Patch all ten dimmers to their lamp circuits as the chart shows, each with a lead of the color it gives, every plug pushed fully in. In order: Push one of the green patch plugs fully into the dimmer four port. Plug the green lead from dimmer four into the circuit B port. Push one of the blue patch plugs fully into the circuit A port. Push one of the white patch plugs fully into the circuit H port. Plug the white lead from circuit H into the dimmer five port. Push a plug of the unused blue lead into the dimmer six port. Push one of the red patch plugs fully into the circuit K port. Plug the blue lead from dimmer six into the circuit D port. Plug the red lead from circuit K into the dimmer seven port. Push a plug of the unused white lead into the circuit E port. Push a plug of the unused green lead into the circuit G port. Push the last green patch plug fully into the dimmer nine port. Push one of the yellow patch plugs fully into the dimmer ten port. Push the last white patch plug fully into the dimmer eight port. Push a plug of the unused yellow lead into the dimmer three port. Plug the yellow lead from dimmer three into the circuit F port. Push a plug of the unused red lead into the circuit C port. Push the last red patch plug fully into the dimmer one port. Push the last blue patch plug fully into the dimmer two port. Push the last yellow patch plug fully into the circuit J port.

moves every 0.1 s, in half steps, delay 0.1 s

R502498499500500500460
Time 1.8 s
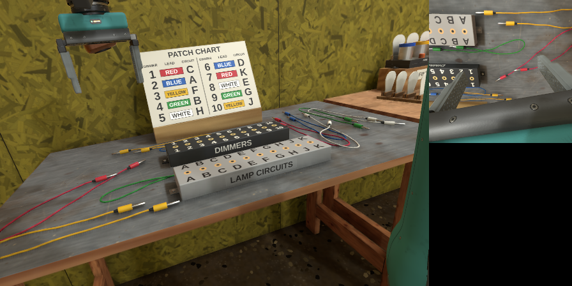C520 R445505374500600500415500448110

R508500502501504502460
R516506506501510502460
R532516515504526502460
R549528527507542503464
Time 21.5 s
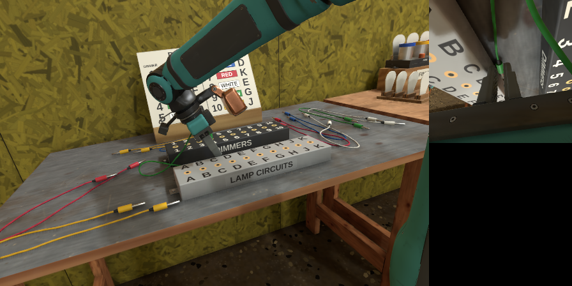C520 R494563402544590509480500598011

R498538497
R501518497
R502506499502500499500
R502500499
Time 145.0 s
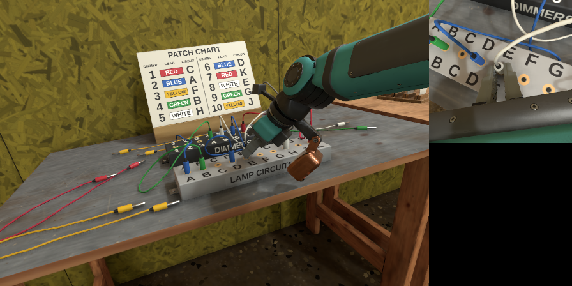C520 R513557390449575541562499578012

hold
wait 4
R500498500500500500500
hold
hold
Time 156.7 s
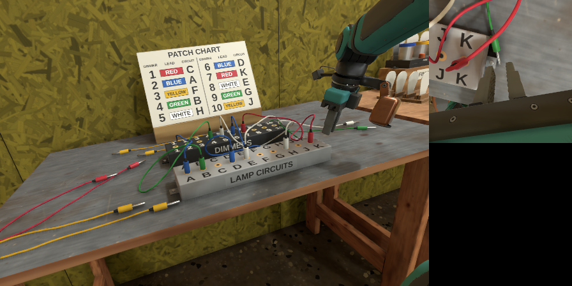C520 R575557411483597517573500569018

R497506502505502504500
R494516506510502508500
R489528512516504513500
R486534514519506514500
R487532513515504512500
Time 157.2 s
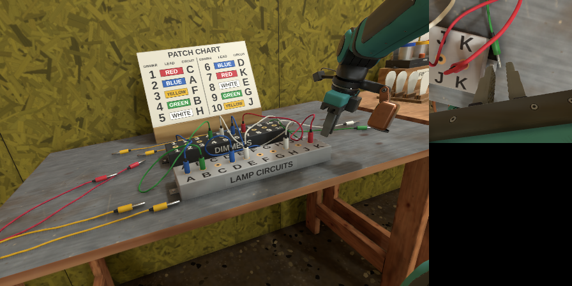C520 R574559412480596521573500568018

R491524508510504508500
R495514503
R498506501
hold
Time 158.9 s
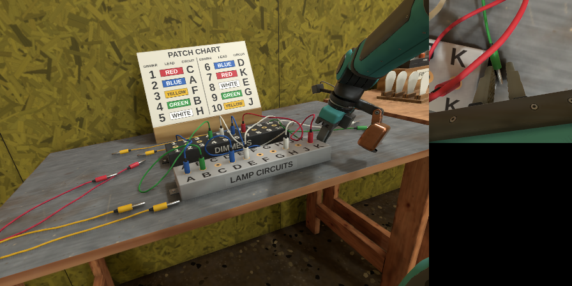C520 R571568415476593528575500566018

hold
hold
hold
R502498499
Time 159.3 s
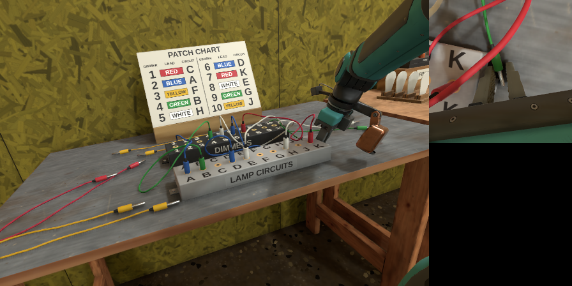C520 R570569415476593528575500566018

hold
hold
hold
R501498497500498500481
hold
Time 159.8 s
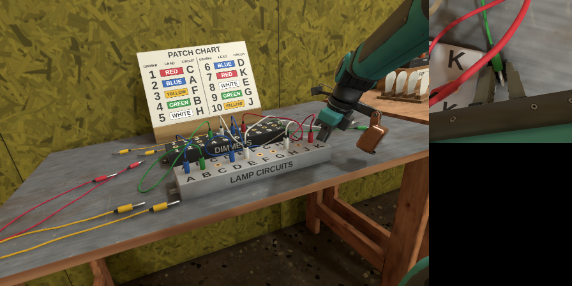C520 R570569415476593528575500566018

hold
hold
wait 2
R509496503501498502500
R519496511501494502500
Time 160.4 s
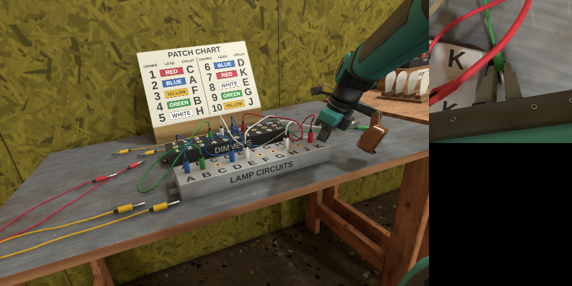C520 R570569415475593528574500567012

R532494522501478502500
R541496533500464500500
R542498535500456500500
R537500531500458500500
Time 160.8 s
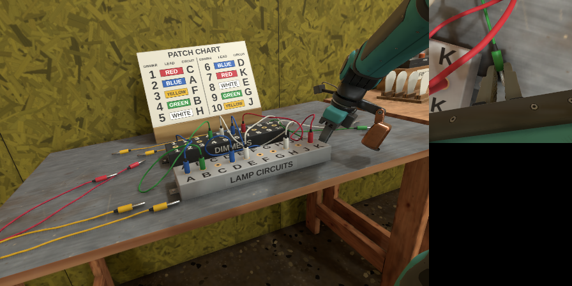C520 R574569418472592526568500573012

R526502521500468500500
R516502513500478500500
hold
R503500501
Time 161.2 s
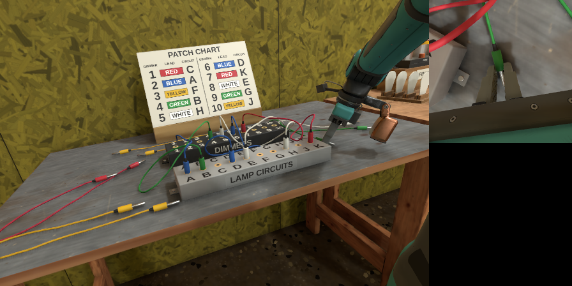C520 R579569423468593520553500585012

hold
hold
hold
R499498498500500500510
R499498498501500497506
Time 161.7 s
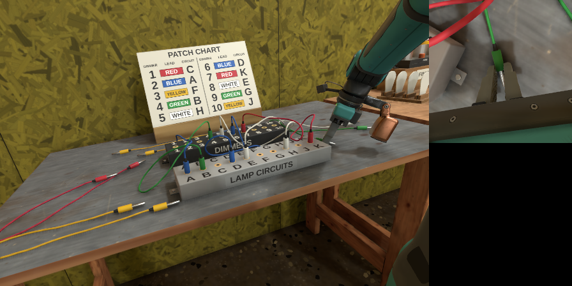C520 R579570423467593519551500586012

R497500499498500494500
R494500502493500486500
R489502505485500474500
R484502508475500459500
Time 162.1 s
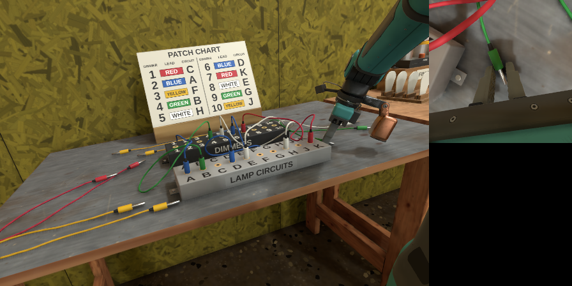C520 R579570423470594518551500586018

R484502508466500446500
R486500507460500433500
R492496506458500425500
R495492503456500423500
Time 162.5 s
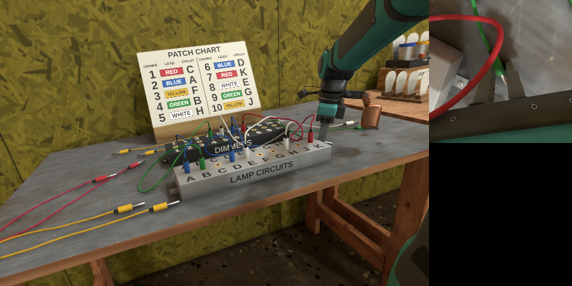C520 R577570424494600502551501586018

R498488501459500427500
R500488500464500435500
R500488500472500451500
R499490498481500467500
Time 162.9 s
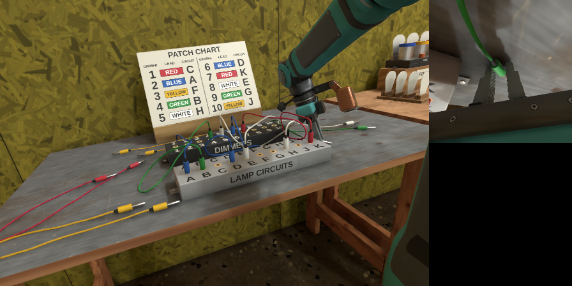C520 R576569425534592480551500586018

R501492497490500481500
R501496497
R501498497498500497500
hold
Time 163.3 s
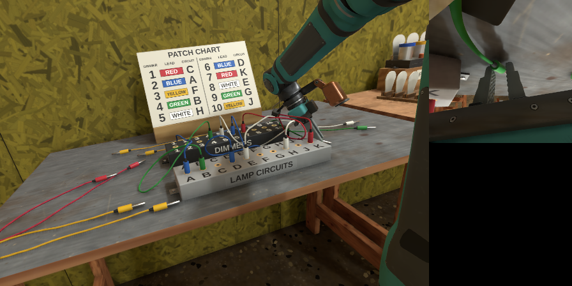C520 R576568425547584473551499586018

hold
hold
R494498502499492498500
R486498504497484495500
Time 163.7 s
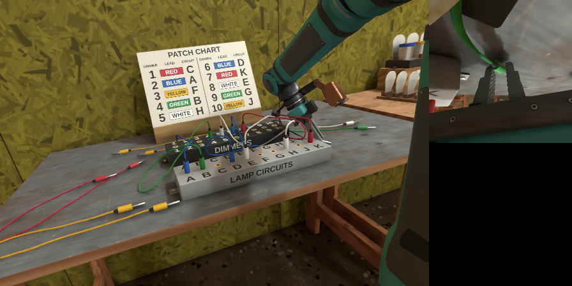C520 R576569425547584473551500586018

R481498508496478493500
R479498509496476493500
R484496505497482495500
hold
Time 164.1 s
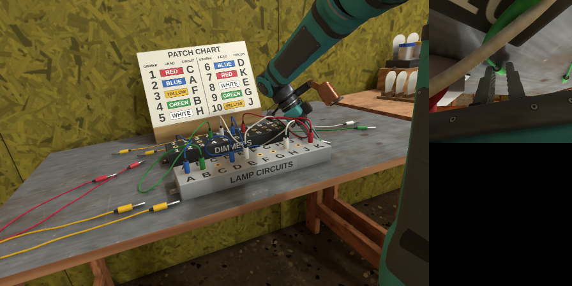C520 R573569426552582476541500591018

hold
R499498498
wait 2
R499498498500500500482
hold
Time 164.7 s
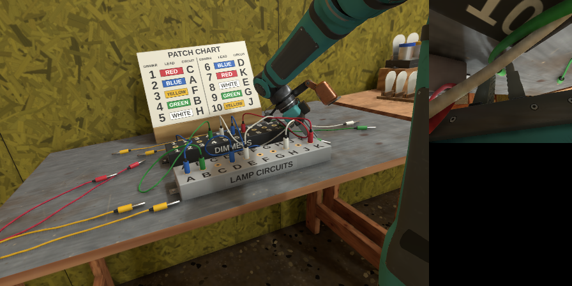C520 R573568427554581477538501592018

hold
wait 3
R501484497503500505500
R502468499508502512500
R502434499513502523500
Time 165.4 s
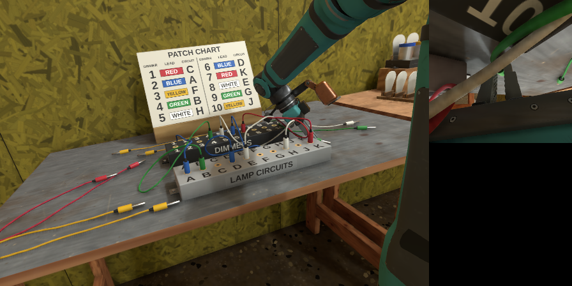C520 R572568427554581477538501592012

R501402502517506532500
R502366503518508538500
R506344508520512542500
R508334512522516541500
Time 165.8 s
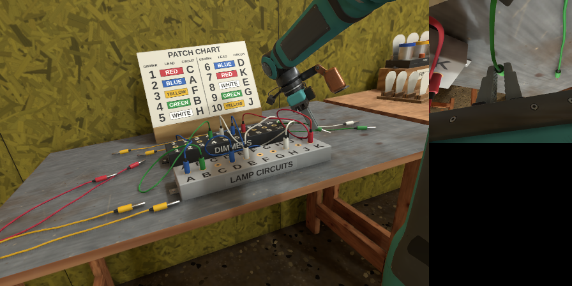C520 R573556427541590482540500592012

R513336516521518539500
R516362521518518534500
R518392524517514529500
R512434528514512524500
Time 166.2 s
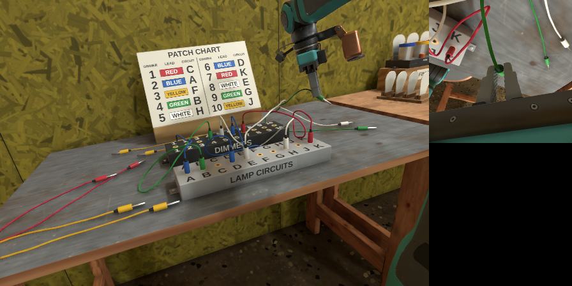C520 R574531430519598490548499588012

R494464528514512522500
R455486523515514523500
R414494511518516527500
R375496489523516531500
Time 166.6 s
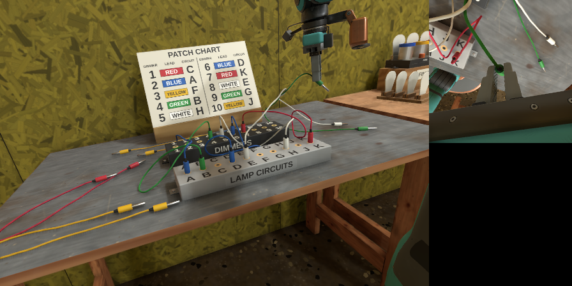C520 R574523434506600497554500584012

R351498467525518534500
R342498442528520534500
R344498421529520536500
R360498401530520535500
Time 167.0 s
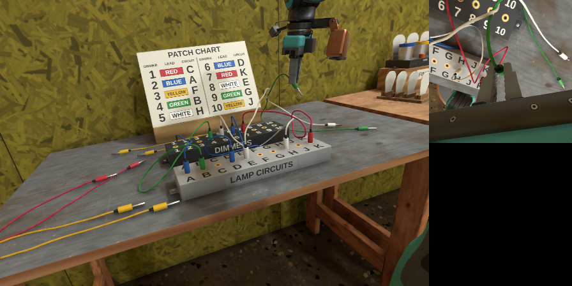C520 R554523432490599509562499578012

R382498386530520535500
R417500375529520533500
R451506372530518531500
R479522382528516527500
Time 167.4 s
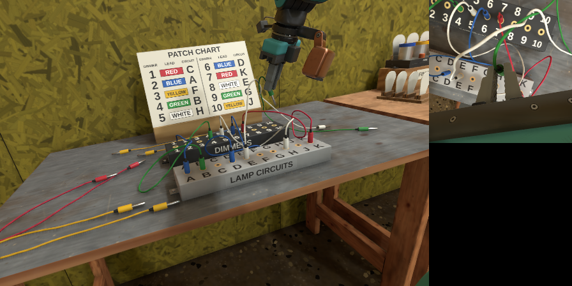C520 R534523416475593527571499570012

R495542402527514526500
R501574430524514522500
R504600455523514521500
R502608474520512516500
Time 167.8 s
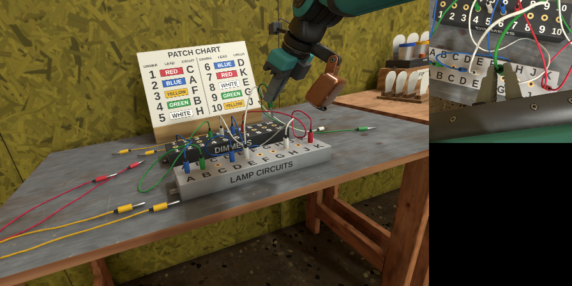C520 R531528400465583543577499564012

R503600486514508510500
R504574495
R502548499504502502500
R502524499
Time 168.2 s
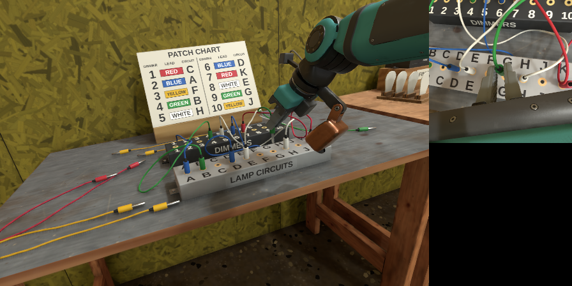C520 R531544396462576552580499560012

R500510500
hold
hold
hold
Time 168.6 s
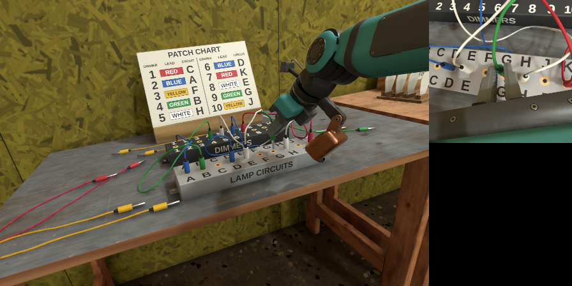C520 R532547396462576553580499559012

hold
hold
hold
R501500502
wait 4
R502502499497500499500
R502506499
R502510499
R502512499
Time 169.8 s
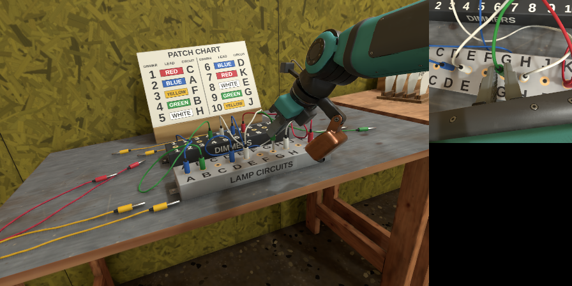C520 R532548396462576552580500559012

R502512499
R502512499
R501514502
R501514502
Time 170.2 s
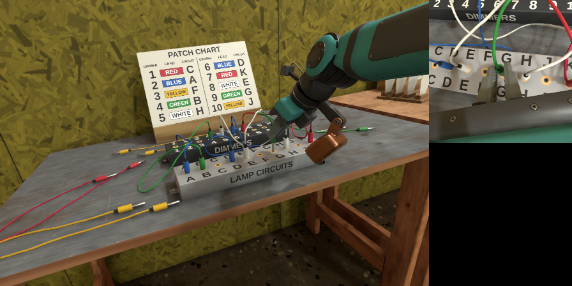C520 R532549396461576552580500560012

R501512502
R503510501
R503508501
hold
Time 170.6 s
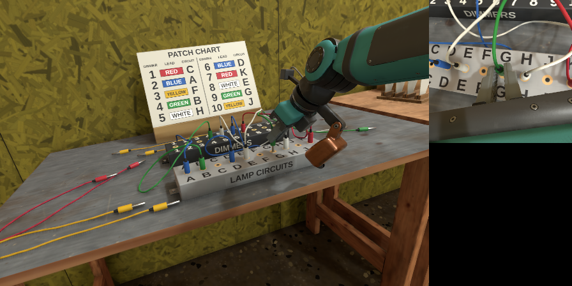C520 R532551396462576552580500560012

hold
hold
R501508502
R501514502
R501518502
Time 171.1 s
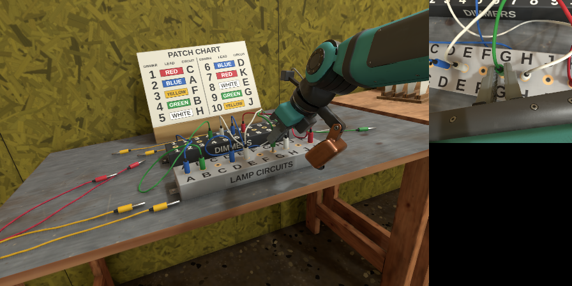C520 R532552396461576552580500560012

R503520501
R503522501
R501526502
R501526502
